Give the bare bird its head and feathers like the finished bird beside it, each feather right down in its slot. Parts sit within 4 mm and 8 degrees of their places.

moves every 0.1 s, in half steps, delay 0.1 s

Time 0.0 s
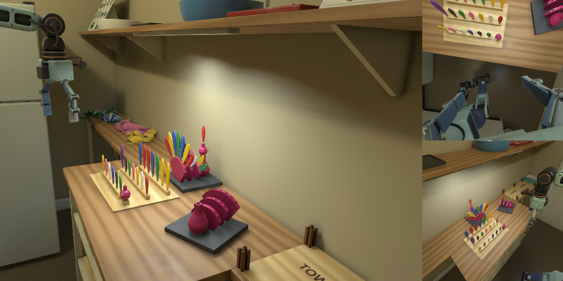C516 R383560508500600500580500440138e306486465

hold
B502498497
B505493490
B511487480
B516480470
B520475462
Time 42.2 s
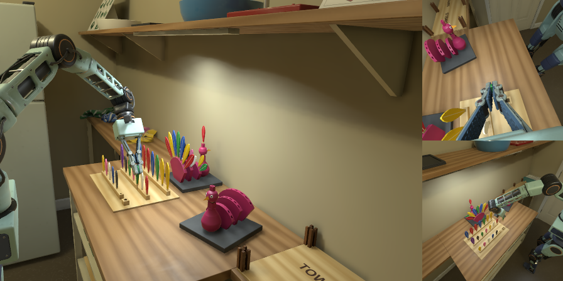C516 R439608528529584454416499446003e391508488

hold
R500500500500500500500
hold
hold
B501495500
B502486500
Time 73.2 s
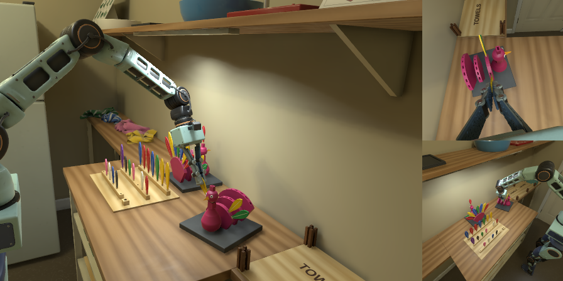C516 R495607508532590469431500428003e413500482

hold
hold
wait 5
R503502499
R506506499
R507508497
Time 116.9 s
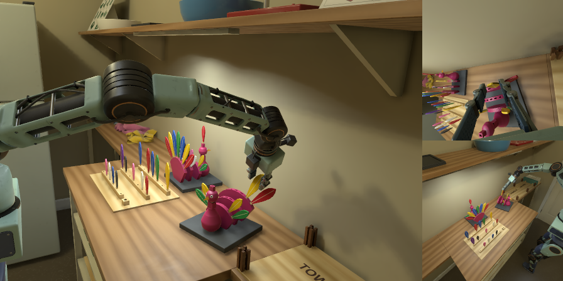C516 R540599489504577564563548439037e462523404

R513468487
R511462483500498500496
R501464479
R488476485
R476490501
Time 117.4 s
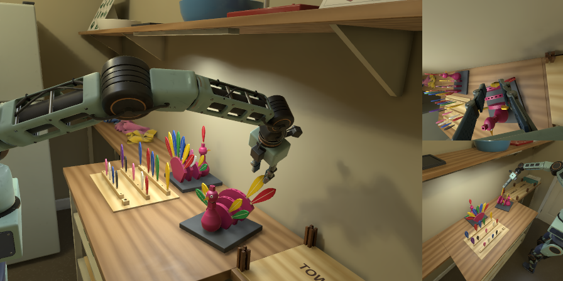C516 R541591485503577564563548439037e461520403

R467500517499500502500
R463504524
R464504522498502499500
R465504520
R456506526496502499500
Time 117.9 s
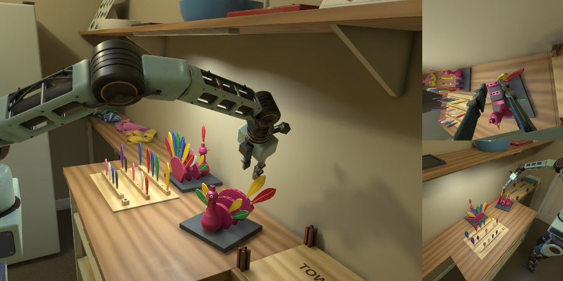C516 R532590489504577563563547438033e457512400

R440508540492502497500
R421510551491502496500
R412512555489504495500
R408512557486506496500
R406512560486506496500
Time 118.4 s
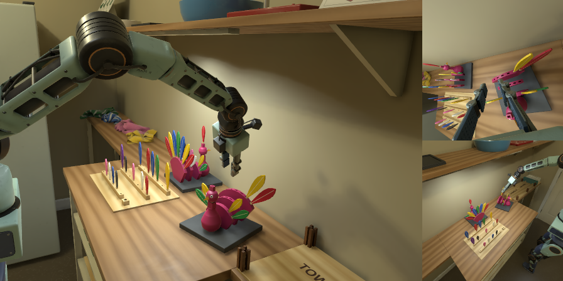C516 R516593500508581558562541434033e451500406

R406512560484506495500
R410512558484506495500
R411510559484506495500
R410512558484506495500
R410510558484506495500
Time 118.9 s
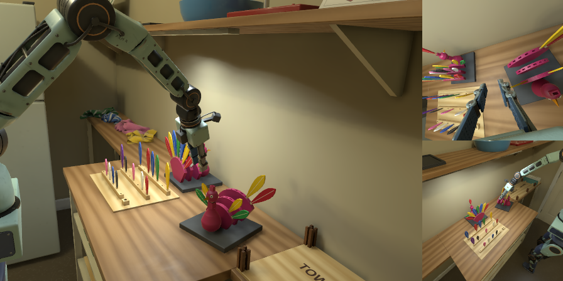C516 R491596517515588546560529425033e436485427

R411510556484508495500
R408512560484508495500
R408512560484506495500e431496579
R408512560484506495500e436504573
R408512560487506494500e438510569
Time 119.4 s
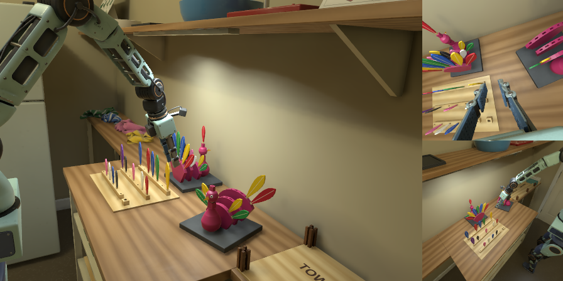C516 R465599535523592530555513418033e413481454

R408514560487504494500
R408514560489504495500
R416522552491504496500
R436536539492504497500
R458542528
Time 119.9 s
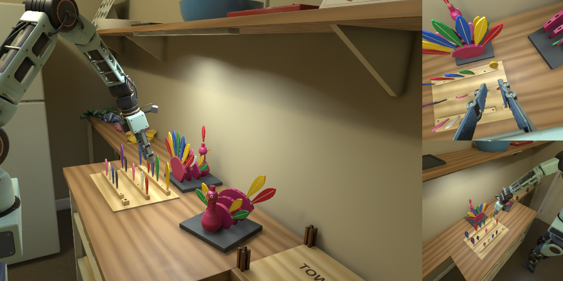C516 R443603549528594520552503415033e402485468

R475532517
R485520509500500500500
R491512503
R496508502
hold
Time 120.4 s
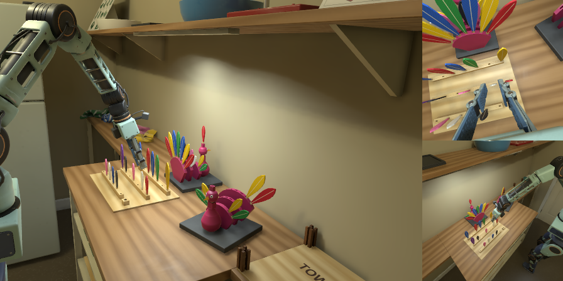C516 R436610554529594517551500414033e398490475

R500500500
hold
hold
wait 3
R500516500
R502534501
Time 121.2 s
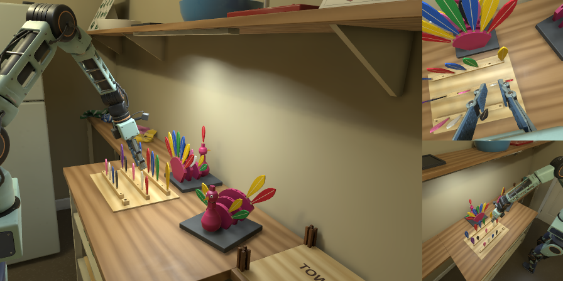C516 R436611554529594518551500414033e398490475

R502544501
R501540503
R498530499
R497520501
hold
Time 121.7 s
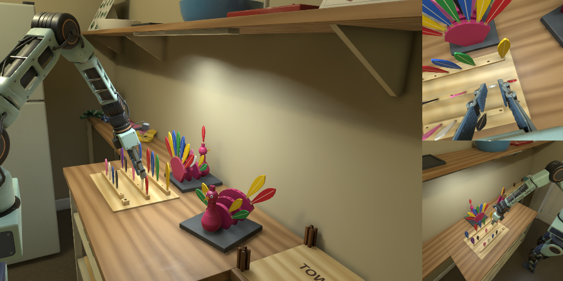C516 R436621554529594517551500414033e398495480

hold
hold
R503500499500500500467
hold
R500500500
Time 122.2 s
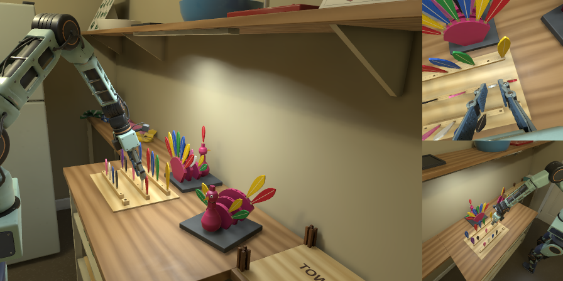C516 R436621554529594517551500414029e398495480

hold
hold
hold
R500496500
R500486500
R500474500
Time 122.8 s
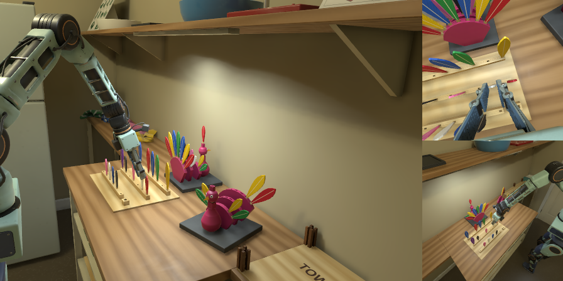C516 R436621554529594517551500414023e398495480

R500464500
R517458489
R545454472502500501500
R571458453505498503500
R585462443507496507500
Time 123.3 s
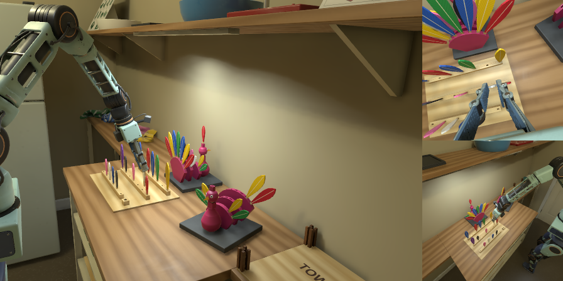C516 R440611551529594518551501414023e400489474

R589468441511494509500
R588472443512494510500
R589472441514492512500
R590474439516492513500
R593476439516492513500e588508402
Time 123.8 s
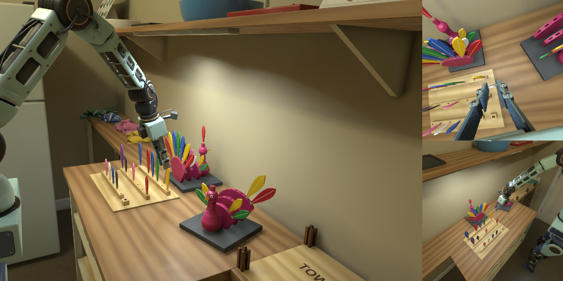C516 R466602533519593530556515418023e421482449

R593478439516492513500
R593478439516492513500
R593480439517492514500
R594482437517492514500
R594484437516492513500
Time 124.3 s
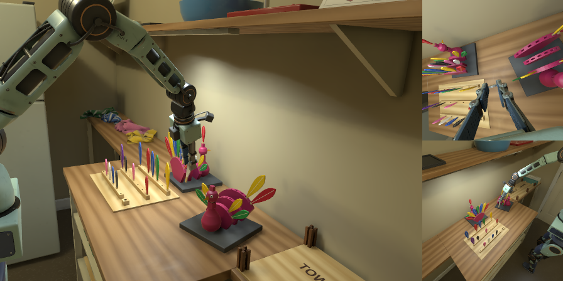C516 R488596518506590544559532426023e439488427

R591486438516492513500
R590490439514494512500
R595494435515494510500
R591498438515494510500
R588508435513494509500
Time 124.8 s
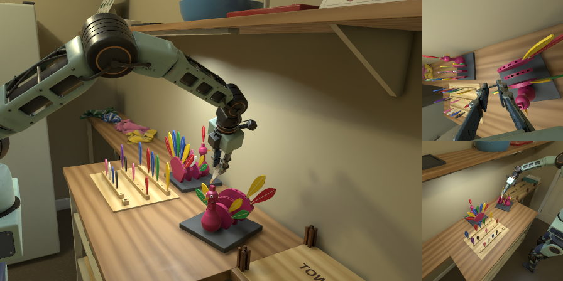C516 R513593500493583556559549436023e454504409

R584522433511494509500
R577532438509496508500
R561534451508498505500
R543532464
R524526478
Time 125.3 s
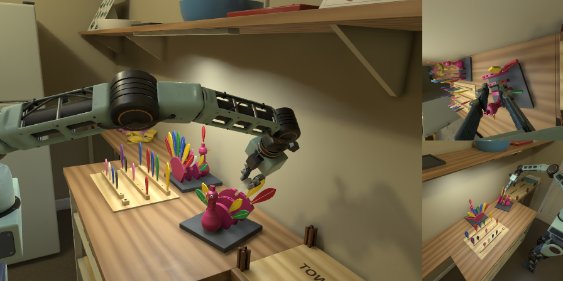C516 R533599483483575564557560444023e465529408

R512518489500500500500
R507510497
R503506499
hold
hold
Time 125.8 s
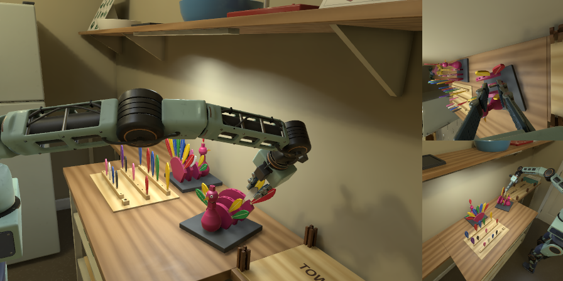C516 R537603480483575564557561445023e466536409

R500500500
hold
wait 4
R498502503498500499500
R497506505
R497508505
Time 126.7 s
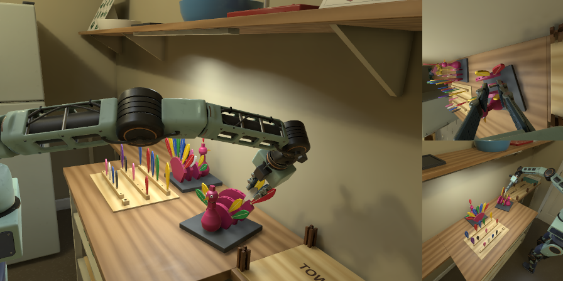C516 R537604480483575564558560445023e466535409

R497510505
R495510504
R495510504
R495508504
R494508506
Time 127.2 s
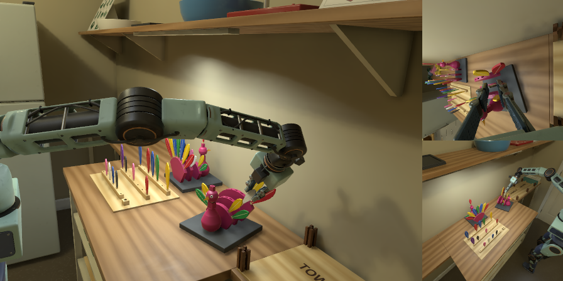C516 R536606481483575564558560444023e466535409

R494508506
R495508504
R495510504
R497510505e498504492
R496508507e498504492
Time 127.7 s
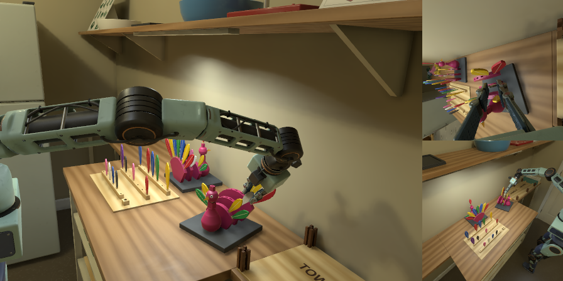C516 R534609483483575564558560444023e466535408

R495508504
R495510504
R496508502
hold
R499504502498500499500
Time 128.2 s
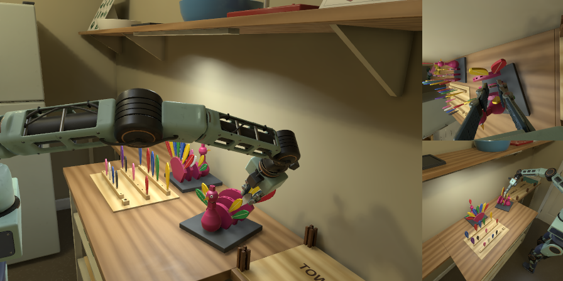C516 R533610483484575564557560445023e466535407

hold
hold
R499504502500500500513
hold
hold
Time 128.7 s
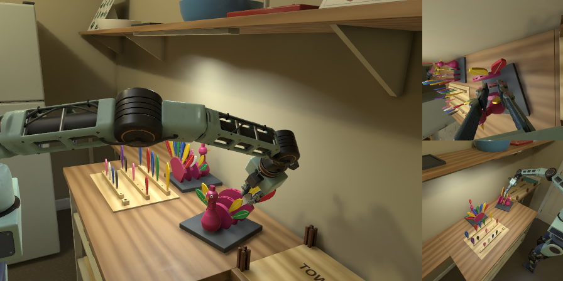C516 R533611484484575564558560444028e466535407

hold
R501498498
R505494496
R507486493
R512478489
